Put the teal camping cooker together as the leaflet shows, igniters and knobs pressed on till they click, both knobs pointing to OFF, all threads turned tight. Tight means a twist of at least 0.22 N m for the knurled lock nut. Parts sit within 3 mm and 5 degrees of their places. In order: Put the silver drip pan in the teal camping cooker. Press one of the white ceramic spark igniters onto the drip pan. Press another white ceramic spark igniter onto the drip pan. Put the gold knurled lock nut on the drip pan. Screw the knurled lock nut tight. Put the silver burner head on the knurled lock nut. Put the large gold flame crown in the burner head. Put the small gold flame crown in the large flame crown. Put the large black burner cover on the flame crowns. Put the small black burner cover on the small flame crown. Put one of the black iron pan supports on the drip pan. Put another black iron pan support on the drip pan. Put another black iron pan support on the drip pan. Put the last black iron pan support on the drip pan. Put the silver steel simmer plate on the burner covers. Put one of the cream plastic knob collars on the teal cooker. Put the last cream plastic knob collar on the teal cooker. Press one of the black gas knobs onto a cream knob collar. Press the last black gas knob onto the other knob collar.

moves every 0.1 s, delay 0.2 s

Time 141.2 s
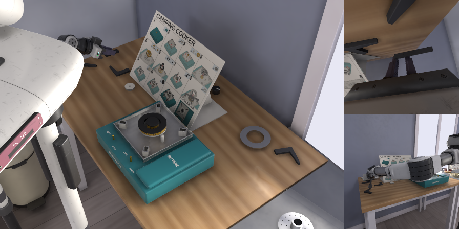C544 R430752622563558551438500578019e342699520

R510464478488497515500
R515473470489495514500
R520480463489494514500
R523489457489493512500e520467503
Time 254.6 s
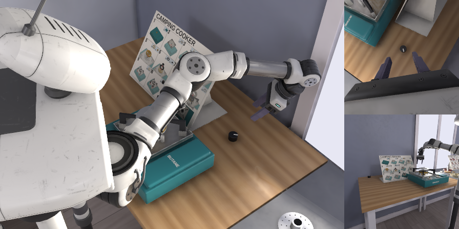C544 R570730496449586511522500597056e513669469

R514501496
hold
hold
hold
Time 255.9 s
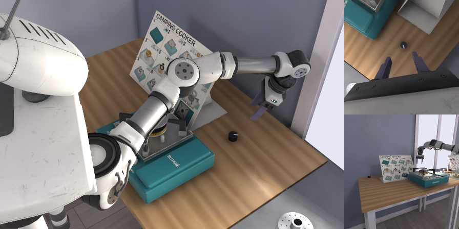C544 R559730499457590505512500599056e503670468

B449487536
B460490529
B474494519
B489497508
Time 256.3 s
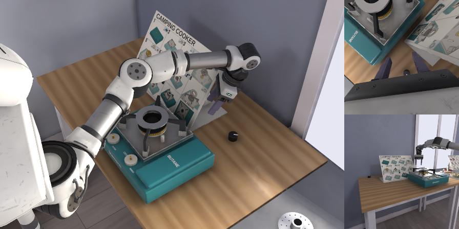C544 R522730504458591500501500600056e466670467

hold
hold
hold
hold
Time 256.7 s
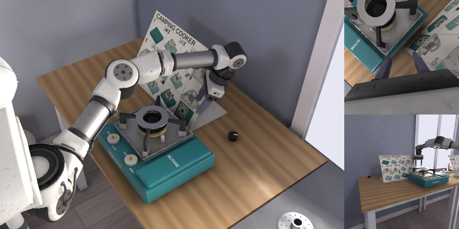C544 R519730505457590499499500600056e462670467

hold
hold
R514501498500499496500
R529502496500497491500
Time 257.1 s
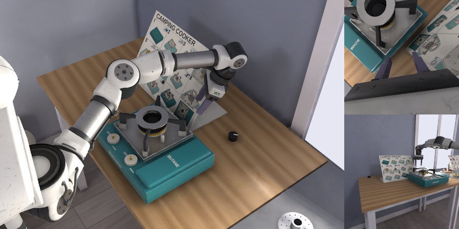C544 R519730505457590499499500600056e462670467

R544504495500495487500
R550508495501494484500
R550514495501494483500
R544520497502495484500
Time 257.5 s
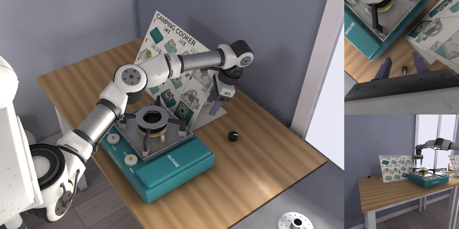C544 R535732503473596498493500600056e470674463

R532529498502495486500
R520536499501496489500
R509541500501497491500
R504541500501498493500
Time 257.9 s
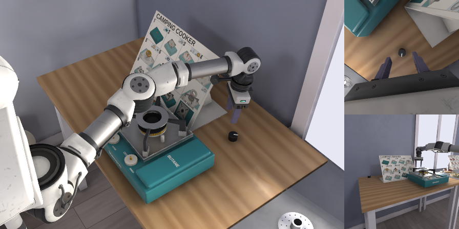C544 R548741502491600499486500599056e473679462

R501536500501499495500
R500527500
R500516500500500499500
hold
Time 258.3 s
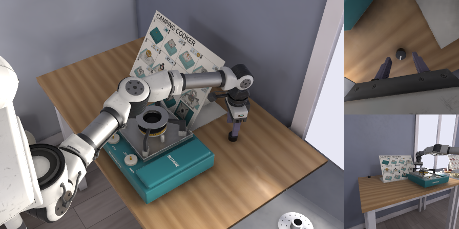C544 R550757502499600500484500599056e468687467

hold
hold
R502507499500502499500
R504515498501503499500
R504518498
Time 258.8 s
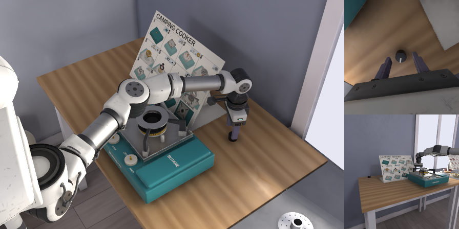C544 R550759503500600500484500599056e468687467

R502515499500501500500
R500508500
hold
R500500500
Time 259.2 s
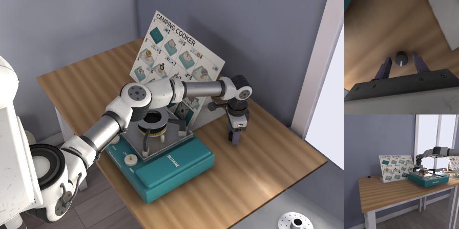C544 R551766502500600500487500599056e470691466

R500500499500500500460
R500500499500500500460
R500500500500500500460
hold
hold
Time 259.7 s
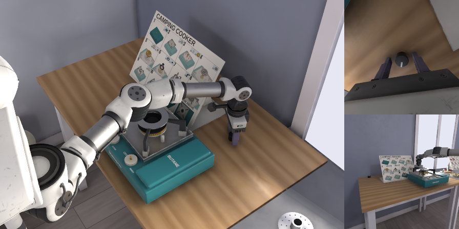C544 R551766502500600500487500599056e469691466

R501500500500500500460
R500500500500500500490
R500500500500500500490
R500500500500500500490
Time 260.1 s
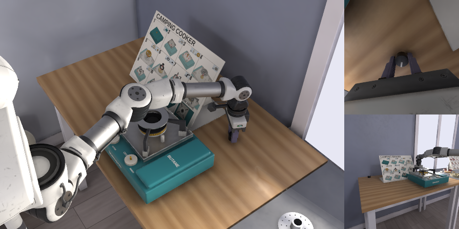C544 R551766502500600500487500599033e470691466

hold
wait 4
R500489500
R500477500500499500500
R500466500500495500500
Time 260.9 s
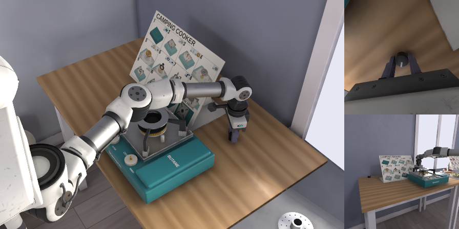C544 R551766502500600500487500599033e470691466

R499461500500489500500
R498456500500485500500
R496453499500482500500
R494455498500481500500
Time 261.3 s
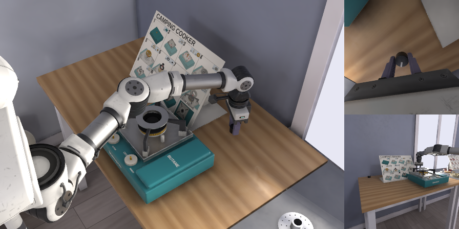C544 R551753502501600500480500598033e468685466

R491460497500481500500
R488466495500481500500
R485470494500481500500
R481477492500481500500
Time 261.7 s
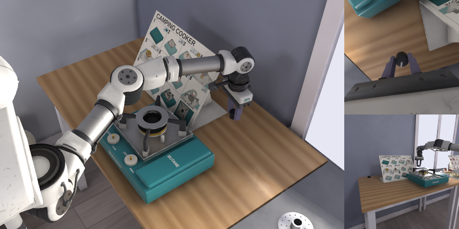C544 R548735501501600501455500589033e465674467

R477485490500481500500e474476504
R472493488499481500500e469482507
R469497487499481501500e465493510
R468499487499481500500e463503513
